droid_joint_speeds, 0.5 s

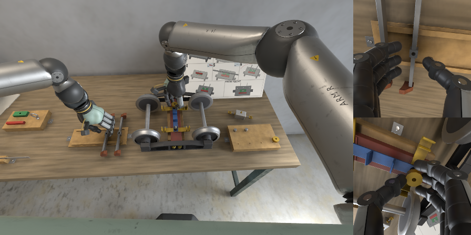R joints 95 -2 -110 61 -74 14 123, 603 19 117, 1 1 -100, 86 51 1, 20, tips 0 -17 144, 23 12 145, 0 21 147, -23 11 144. L joints 93 58 -113 101 -65 2 47, 499 321 61, 1 -12 -99, -7 99 -12, 32, tips 0 25 145, 23 -24 146, 0 -24 147, -23 -24 146. Torso joints 809. Base. Head 1 54. Camera 128 3 676, 58 1 -81, 2 -100 0

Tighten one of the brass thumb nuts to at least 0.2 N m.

[-0.12, 0.02, 0.21, -0.08, -0.13, -0.19, 1.36, 0.82, 0.000, -0.021, 0.007, 0.000, 0.002, 0.000, 0.000, 0.024, 0.006, 0.000, 0.002, 0.000, -0.02, -0.01, -0.01, -0.01, 0.02, -0.01, 0.00, 0.74, 0.000, 0.000, 0.000, 0.000, 0.000, 0.000, 0.000, 0.000, 0.000, 0.000, 0.000, 0.000, 0.010, 0.000, 0.000, 0.000, 0.00, 0.00]
